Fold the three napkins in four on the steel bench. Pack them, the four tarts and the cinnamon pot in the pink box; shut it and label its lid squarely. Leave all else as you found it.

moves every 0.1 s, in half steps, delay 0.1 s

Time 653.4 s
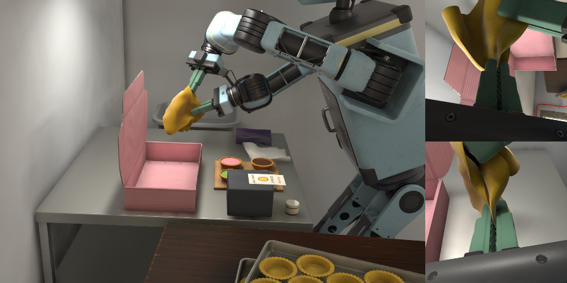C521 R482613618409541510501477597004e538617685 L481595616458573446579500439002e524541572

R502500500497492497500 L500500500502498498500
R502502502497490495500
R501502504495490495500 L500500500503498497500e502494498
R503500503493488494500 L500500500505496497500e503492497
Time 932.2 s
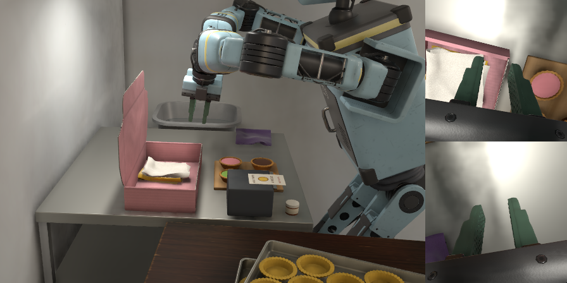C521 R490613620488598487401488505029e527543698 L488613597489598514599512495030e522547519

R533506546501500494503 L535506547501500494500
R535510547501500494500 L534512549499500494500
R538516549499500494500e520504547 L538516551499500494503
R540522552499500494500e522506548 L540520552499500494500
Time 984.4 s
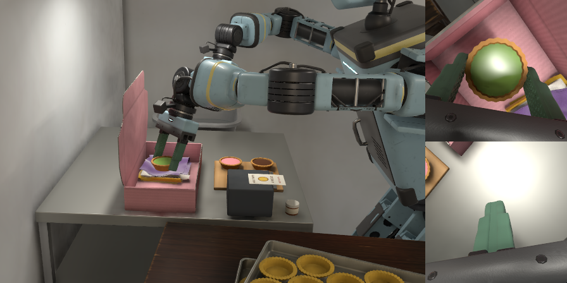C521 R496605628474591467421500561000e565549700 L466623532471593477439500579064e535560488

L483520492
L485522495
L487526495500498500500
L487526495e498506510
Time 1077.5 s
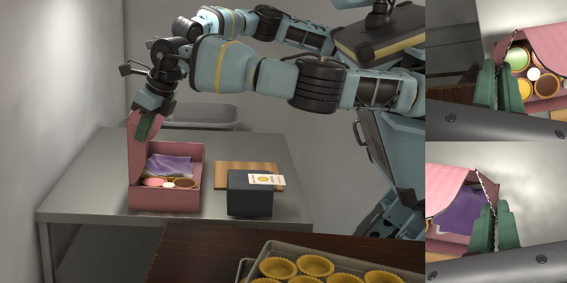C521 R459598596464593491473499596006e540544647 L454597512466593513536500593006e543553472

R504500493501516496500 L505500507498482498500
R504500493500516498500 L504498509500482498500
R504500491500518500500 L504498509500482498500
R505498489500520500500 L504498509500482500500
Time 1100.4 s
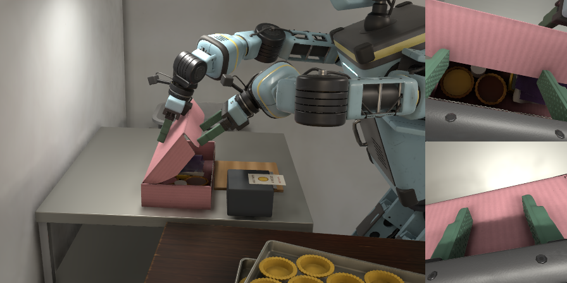C521 R462619574465594502505500600060e539557623 L489606545422562504506500600104e545559467

L498502498
R506506499
L500504498
R507506497 L502506498
R507508497 L502508498
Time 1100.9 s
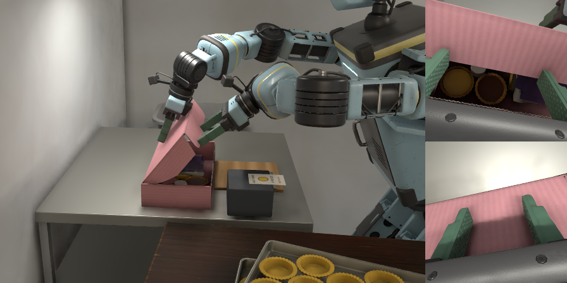C521 R462619574465594502505500600060e539556623 L490606545421562504506500600104e545559467

R507508497 L502508498
R508508500 L502510498
L504510499
R507508497 L504510499
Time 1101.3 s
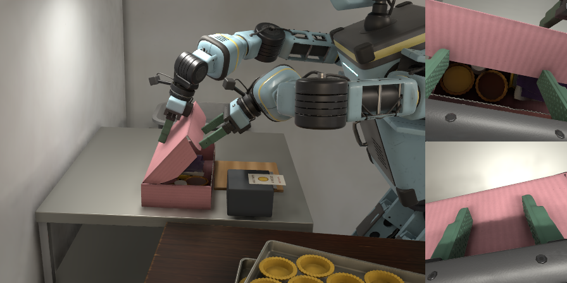C521 R463619574465594502505500600060e539556624 L491609545421562504505500600104e545561467

R507508497 L504510499
R507508497 L504510499
R506508499 L502510498
R506508499 L502508498
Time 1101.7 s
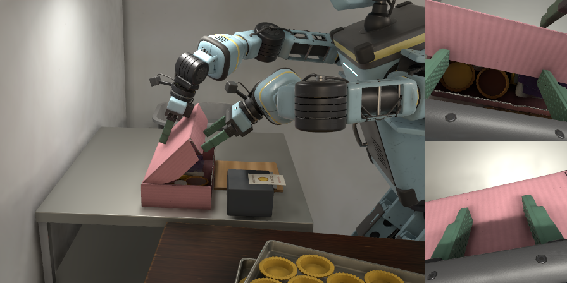C521 R463620574465594502505500600060e539556624 L492610545421562504505500600104e545562467

R506508499 L502508498
L502508498
R504508499 L500506498
R504508499 L500506498
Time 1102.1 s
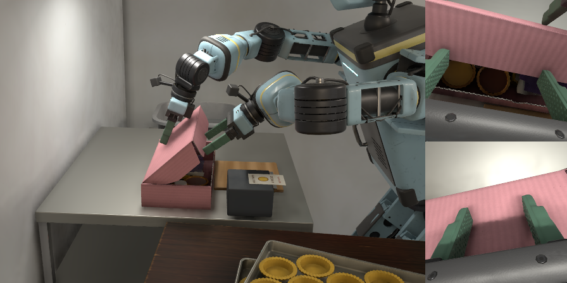C521 R464620574465594502505500600060e539556624 L493612545421562504505500600104e545563467

hold
hold
R504506499
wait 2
L498502498
L498504498
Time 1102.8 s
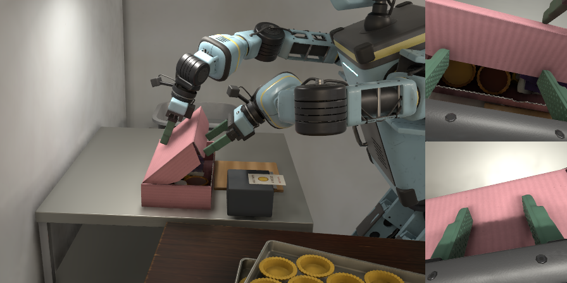C521 R464620573465594502505500600060e539556625 L493613545421562504506500600104e545563467

R504508499 L500506498
L500508498
R506508499 L500508498
L502508498
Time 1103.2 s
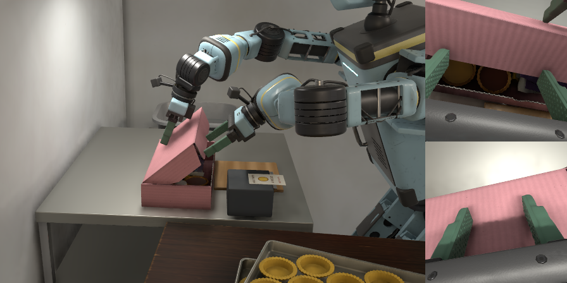C521 R464620573465594502505500600060e539556625 L494614545421562504505500600104e545564467

R504508499 L502508498
R504510501 L502510498
R504508501 L502512498e499500504
R504508501 L502512498
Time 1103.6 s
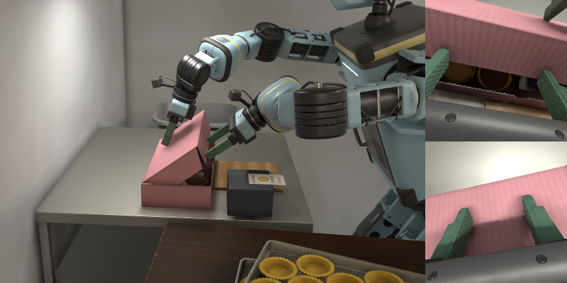C521 R465621573465594502505500600060e538556625 L495615545421562504505500600104e545565467

L500512498
R504508501 L502516498
R504506501 L500514498
L500512498
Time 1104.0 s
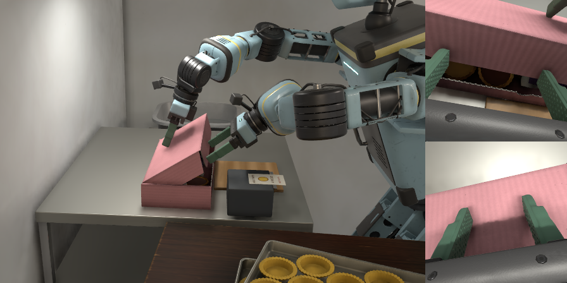C521 R465622573465594502505500600060e539556625 L495618545421562504505500600104e545566467

R502508500 L500512498
R502508500 L502512498
R504508501 L500512500
L500510500
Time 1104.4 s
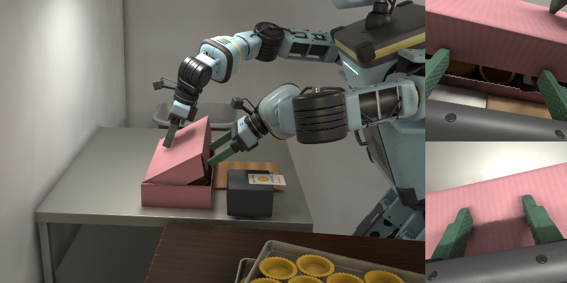C521 R466622573465594502505500600060e538556626 L496621545421562504505500600104e545568467

R502506500 L500510500
L500510500
R502508498 L498508500
L498508500
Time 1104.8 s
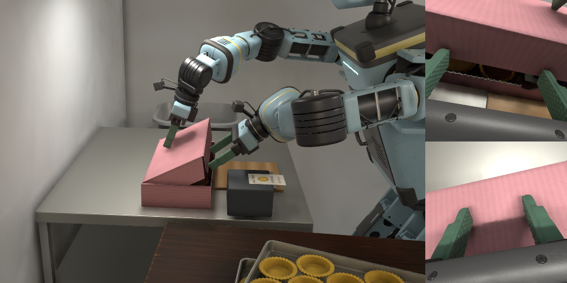C521 R466623573465594502505500600060e538556626 L497623545421562504505500600104e545569467

L498508500
R502506500 L500506500
L498504500
L498504500
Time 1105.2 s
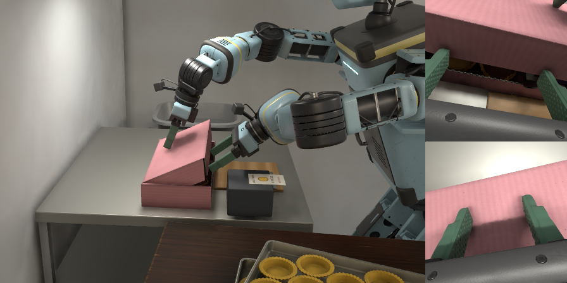C521 R466623573465594502505500600060e538556626 L497624545421562504505500600104e545570468

hold
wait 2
L498502500
R502506500
L500504500
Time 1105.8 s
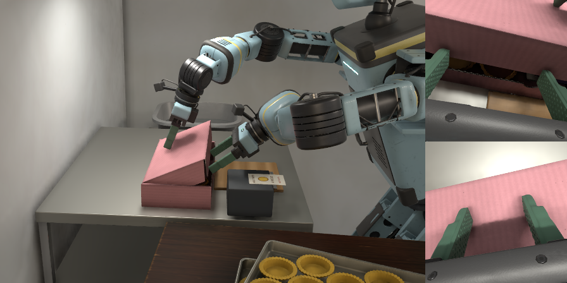C521 R466623573465594502505500600060e538556626 L497624545421562504505500600104e545570468

R502508500
L500504500
R502508500 L500502498
L500502498
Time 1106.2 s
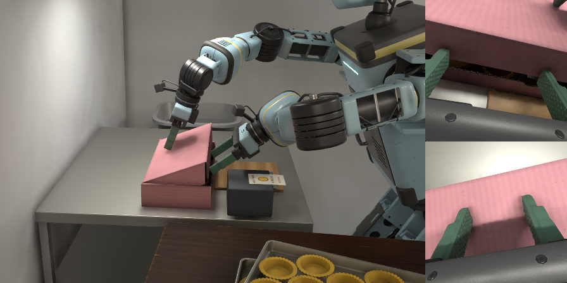C521 R467624573465594502505500600060e538557626 L497625545421562504505500600104e545570468

R502506500
R502506500 L498502500
R502508500
L498500500
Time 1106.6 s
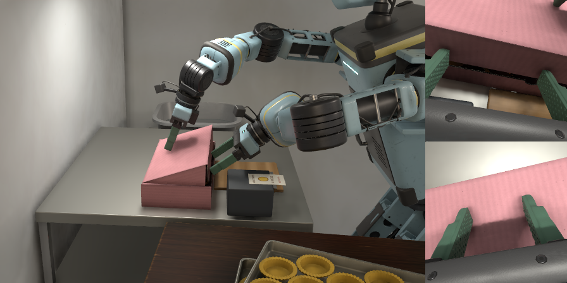C521 R467625573465594502505500600060e538557626 L498625545421562504505500600104e545571467

R502506500 L498500500
R502508500 L498500500
hold
R502506500 L498500500e497494503
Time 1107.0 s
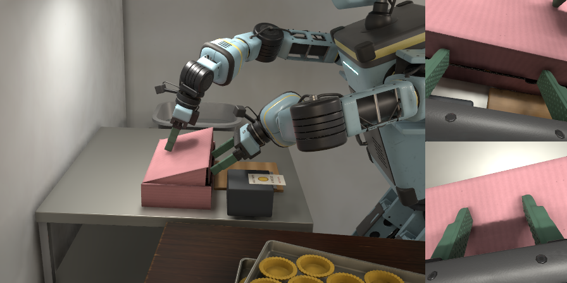C521 R467625573465594502505500600060e538557627 L498625545421562504506500600104e545571467

R502506500
R502508500
hold
L496500499
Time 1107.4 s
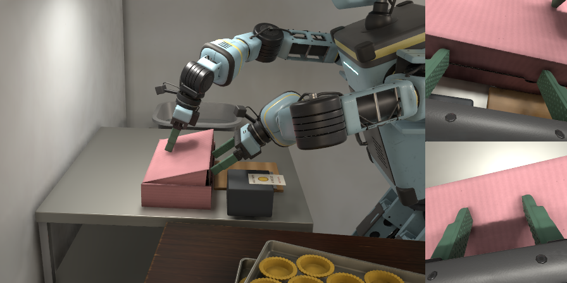C521 R467625573465594502505500600060e538557627 L498625545422562504506500600104e545570468

hold
R502506500 L496500499
hold
hold
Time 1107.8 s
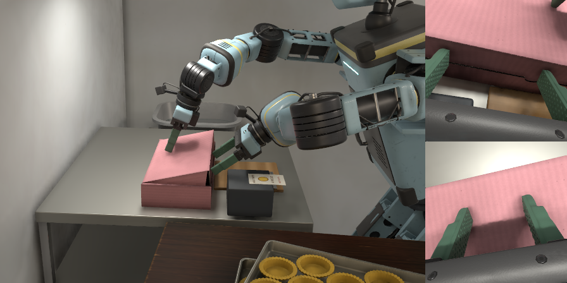C521 R467626573465594502505500600060e538557627 L499625545422562505506500600104e545570468

hold
L500498498
L504498499
L508498500
L513496499
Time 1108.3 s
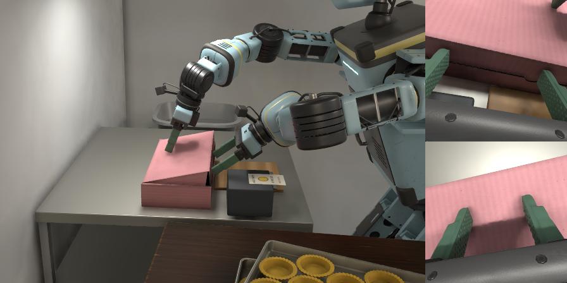C521 R467626573465594502505500600060e538557627 L499625545421562504505500600104e545570467

L513494499
L508494500
L502492500
R502506500 L500490502
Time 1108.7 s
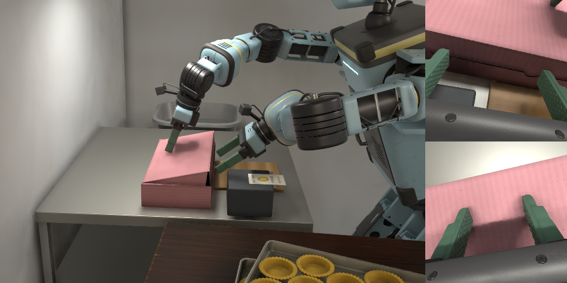C521 R467626573465594502505500600060e538557627 L501623544421562504505500600104e545570467

L500488502
R502508500 L501484504
R502508500 L499482504
R502508500 L499484504
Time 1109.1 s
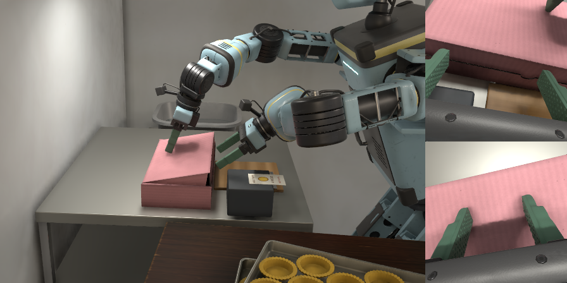C521 R467626573465594502505500600060e538557627 L501621545421562504505500600104e545569467

R502508500 L499488504
L497492503e497490505
R502508500 L493496503e497492505
R502506500 L491500504e497498505
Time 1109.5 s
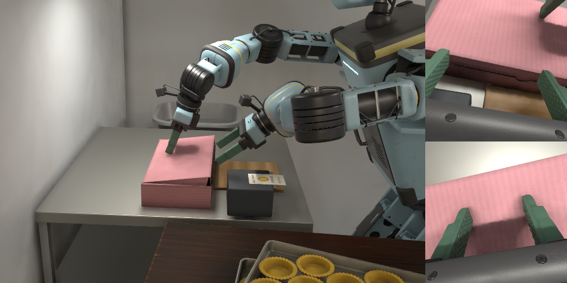C521 R467627573465594502505500600060e538558627 L501618546421561504505500600104e545567468

L489502504e497500505
R502506500 L485502503e497498505
L483504502
L481502504
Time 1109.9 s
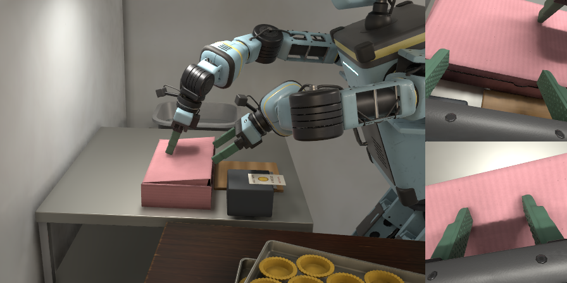C521 R468628573465594502505500600060e538558627 L498619547421562504505500600104e544566469

L485502505
L489504504
L493506503
L494508501
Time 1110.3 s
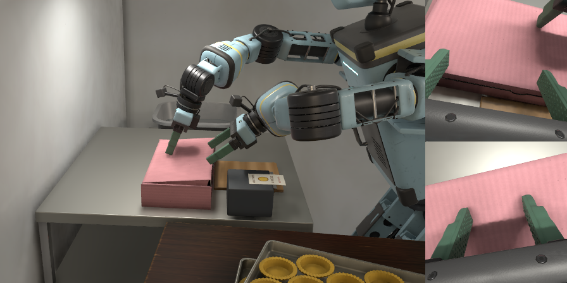C521 R468628573465594502505500600060e538558627 L495619547421562504505500600104e543567470

L496510499
L498514500
L498514502
L498514502
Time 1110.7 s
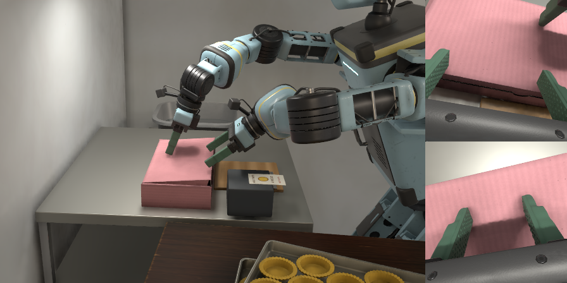C521 R468628573465594502505500600060e538558627 L494622547421562504505500600104e543568470

L498512502
L498512500
L498510500
L498508500
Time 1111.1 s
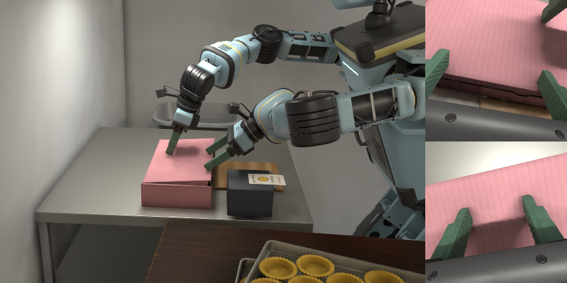C521 R468628573466594502505500600060e538558627 L494625548421562504505500600104e543570471

L500508500
L500508500
L498508500
L498508500
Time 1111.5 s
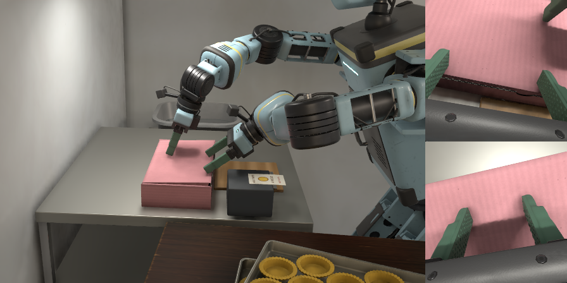C521 R468628573466594502505500600060e538558627 L494626548421561504505500600104e543571471

L500508500
L500506500e497496503
L500504500
L500502500
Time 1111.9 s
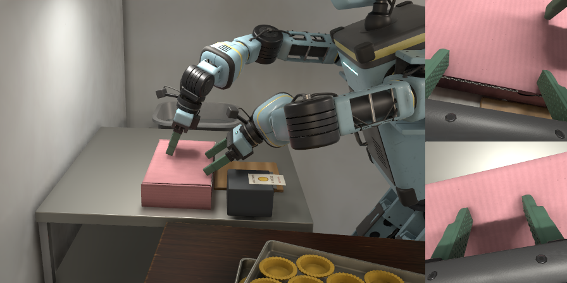C521 R468628573466594502505500600060e538558627 L493627548421561504505500600104e543571471

L500502500
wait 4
L500502500
L500504500
L500506500
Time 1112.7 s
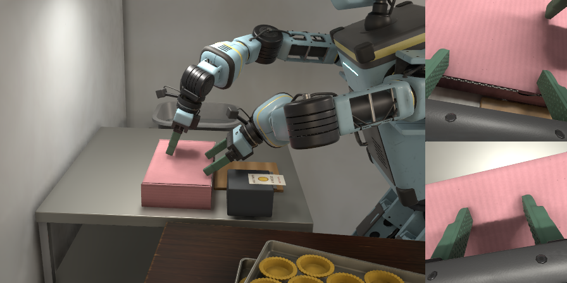C521 R468628573466594502505500600060e538558627 L494628548421562504505500600104e543571471

L500506500
hold
L500504500
hold
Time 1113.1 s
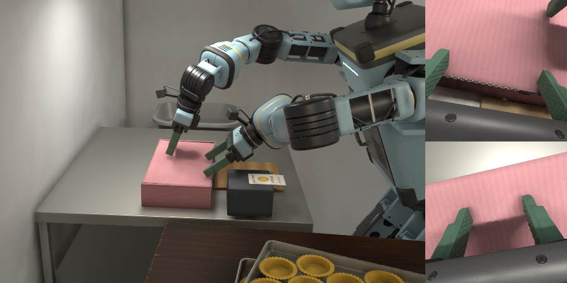C521 R468628573466594502505500600060e538558627 L494628548421562504505500600104e543572471

hold
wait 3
L500496498
L502492498
L504486499
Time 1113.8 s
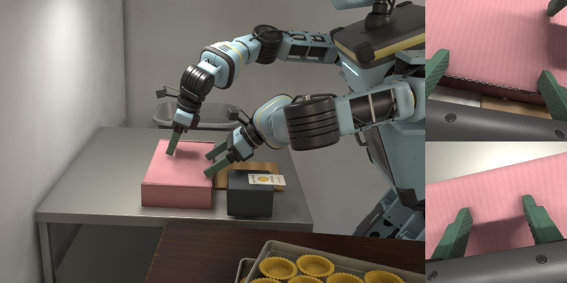C521 R468628573466594502505500600060e538558627 L494628547421562504505500600104e543572471

L504482499
L504480499
L506482499
L506482499
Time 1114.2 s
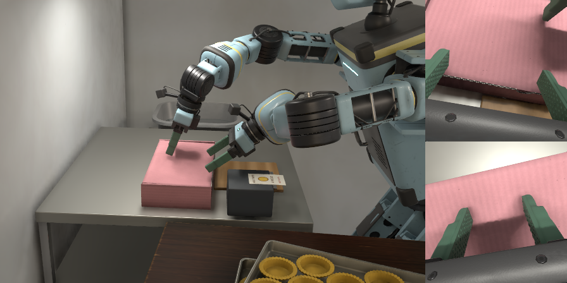C521 R468628573466594502505500600060e538558627 L495624547421562504505500600104e543570470

L504484499
L504488499
L502492498
hold
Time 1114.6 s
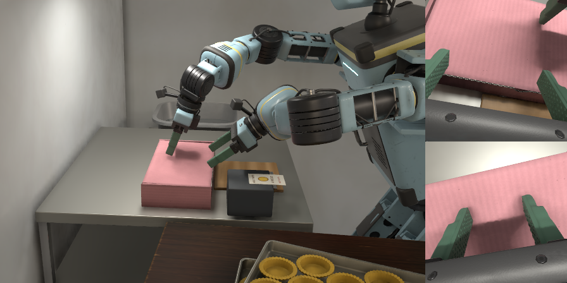C521 R468628573466594502505500600060e538558627 L496621547421562504505500600104e544569469

L500498500
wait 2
R500498500 L500498500
R498484500e501506504 L500486502500500502500e510526494
R498462500500500502500e506514510 L500466502e525550489
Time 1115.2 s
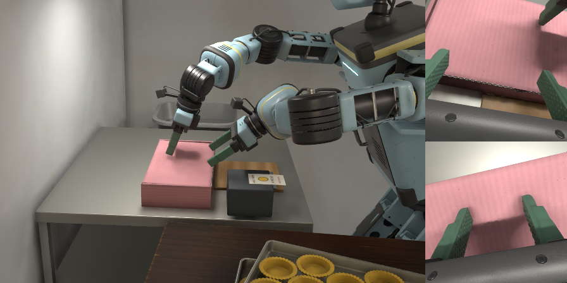C521 R468627573466594502505500600060e538559627 L496619547421561504505500600104e544571469

R498444502501500504500e513510505 L498448498500500502500e537550492
R497436503e520502494 L498438498e541540499
R500444500e524496483 L500446498500500502500e540528505
R500454500e528488475 L500454500e537514510
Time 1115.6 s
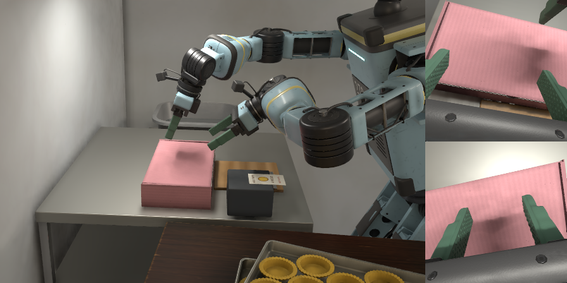C521 R467613573464593502504500600060e542559626 L496606547420560504505500600104e552579468

R500464500e534484468 L500462500e536506512
R500470500e538482457 L500468500e542510515
R502482500e549478437 L502480500e547520521
R504498499500500498500e558466412 L502498500501500496500e552530526
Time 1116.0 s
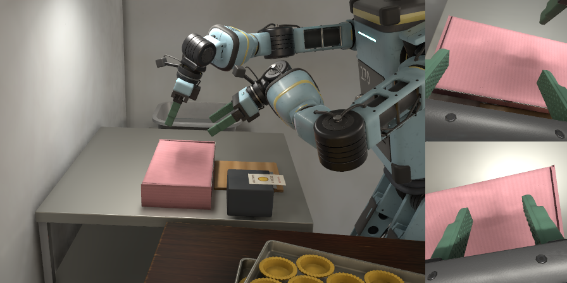C521 R467606573464593502504500600060e547556620 L496600547420560504505500600104e558580471

R506510499 L502512500e536536520
R504512499500500498500 Le514526509
L500508502
hold
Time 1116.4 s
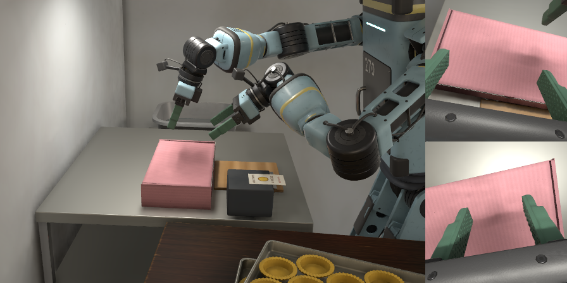C521 R468608574466594502505499600060e555553610 L496602547422562504505500600104e566586474

hold
L502498498 B496500500
B485501500
B471502500
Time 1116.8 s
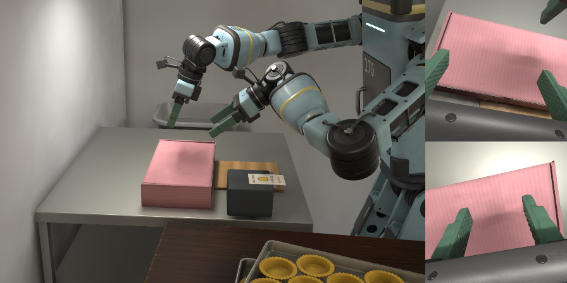C521 R468607573465594502504499600060e555552610 L497601547421562504505500600104e566586474

B463502500
B467501500
B481501500
hold
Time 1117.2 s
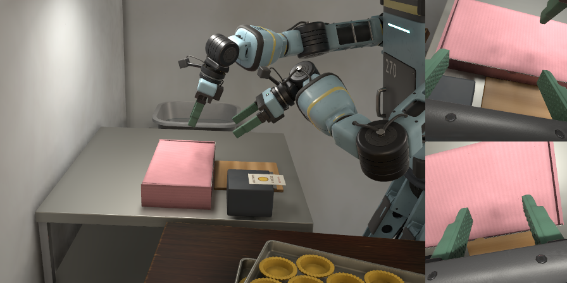C521 R485605571464593502504500600060e570552608 L514600545421561504505500600104e581586473

hold
hold
L504496501
hold
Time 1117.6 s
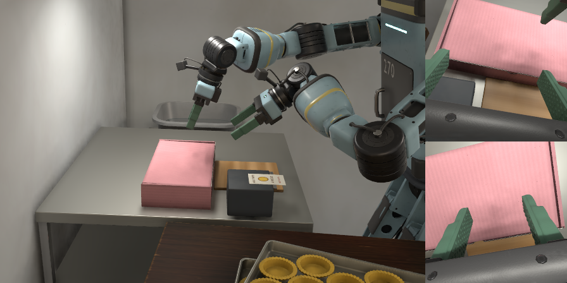C521 R482607572465594502505499600060e569552608 L510601545421561504505500600104e581586473

hold
hold
hold
hold
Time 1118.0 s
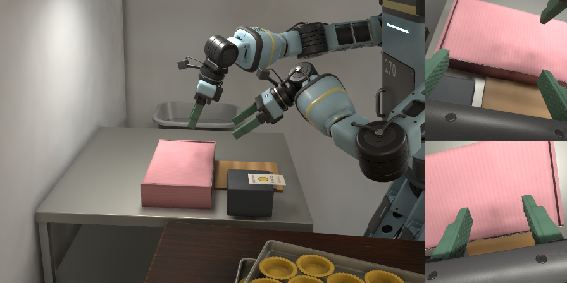C521 R482607572465594502504499600060e569552608 L511601545421561504505500600104e581586473

R502498500 L507500497496502501497
R500500500 L512502492489504504496
L517504489485506505500
L519504488485508505497
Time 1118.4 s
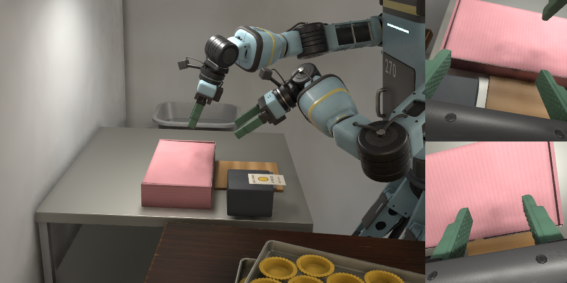C521 R483607572465594502504499600060e569552608 L513601544420560502507505600100e581586472

L521504488482508506500
L523504487478508507497
L526506485476510507500
L528506486476510507497
